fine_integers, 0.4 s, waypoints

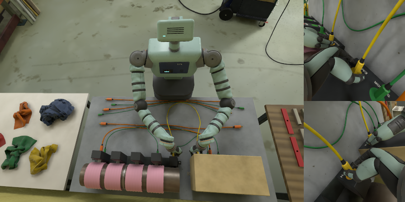R 594 8 907, 32 -26 -91, 5 97 -26, 5, tips 22 24 104, 14 46 104, 6 38 52. L 591 159 905, 43 35 -83, -3 93 38, 20, tips 13 -17 104, 13 -62 105, 5 -36 62. Base. Camera 769 -19 2059, -44 -11 -89, -6 99 -9
59428,826,90685,48,27820,-3752,521,2158,2410,10423,1391,4630,10425,557,3752,5230,59070,15905,90462,769,26422,5260,2009,1317,-1658,10408,1306,-6222,10510,527,-3633,6234,0,0,0

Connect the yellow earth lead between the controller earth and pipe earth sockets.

58691,-497,92949,39,27815,-3827,970,2211,2066,10384,1364,4970,10408,550,3758,5318,58680,16147,92476,815,26348,5299,1969,1317,-1682,10401,1303,-6185,10502,527,-3637,6138,38,24,-1
